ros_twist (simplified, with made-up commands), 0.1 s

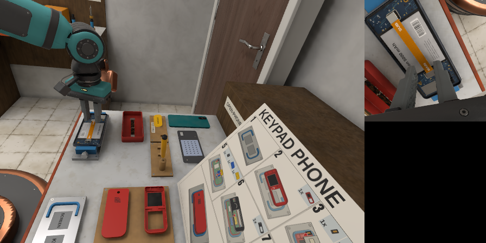R 403 215 59, -1 0 -100, -99 15 1, 24. Camera 628 -303 450, 8 82 -57, 99 1 15

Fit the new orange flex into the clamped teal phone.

twist: {linear: {x: 0.007, y: -0.034, z: -0.004}, angular: {x: 0.02, y: 0.01, z: -1.54}}
gripper: {position: 0.024}
